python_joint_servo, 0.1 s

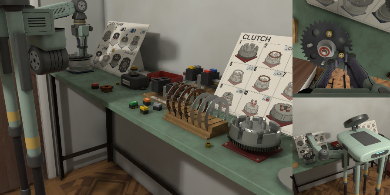R joints -103 105 76 96 73 101 -14, 530 400 109, 0 0 -100, 29 -96 0, 13. Torso joints 592. Base. Camera -90 -1032 356, 57 76 -31, 81 -59 1
arm.servo_j([-1.800, 1.836, 1.331, 1.676, 1.277, 1.769, -0.237])
arm.gripper.move(0.013)
torso.move(0.592)
base.move(0.000, 0.000, 0.000)

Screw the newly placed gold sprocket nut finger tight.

arm.servo_j([-1.795, 1.822, 1.320, 1.674, 1.287, 1.783, 0.302])
arm.gripper.move(0.000)
